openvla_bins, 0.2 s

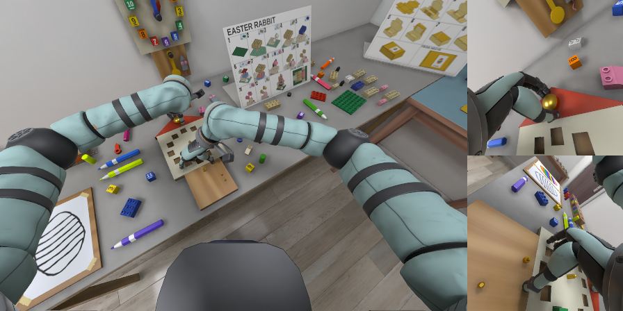R -120 29 505, -1 50 87, -98 16 -10, 61, tips 13 -11 102, 13 88 104, 5 37 62. L -215 -139 594, 2 46 89, 80 53 -29, 36, tips 13 -14 105, 20 -63 106, 5 -63 105. Base. Head 0 45. Camera 1237, 0 -50 -87

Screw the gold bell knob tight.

128 128 128 128 128 128 146 128 128 128 128 128 128 128 128 128 128 127 128 128 119 113 87 128 126 128 128 131 128 128 130 128 128 128 128 128 128
